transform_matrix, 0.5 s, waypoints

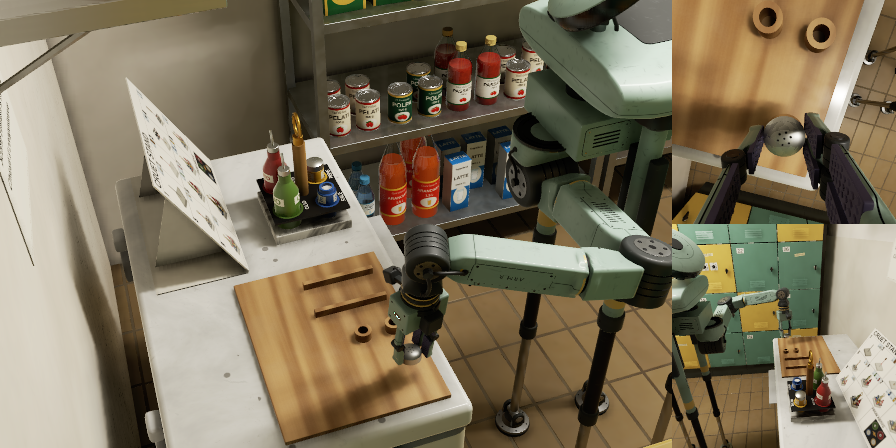R 599 248 76, 4 -13 -99, -96 -26 0, 38. Camera 982 1162 1181, -21 -74 -64, -95 31 -4
matrix: 0.261 -0.965 0.036 0.599 -0.956 -0.264 -0.129 0.248 0.134 -0.001 -0.991 0.076; gripper: 0.038

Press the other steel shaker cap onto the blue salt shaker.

matrix: 0.260 -0.965 0.035 0.602 -0.956 -0.263 -0.133 0.105 0.137 0.002 -0.991 0.121; gripper: 0.028
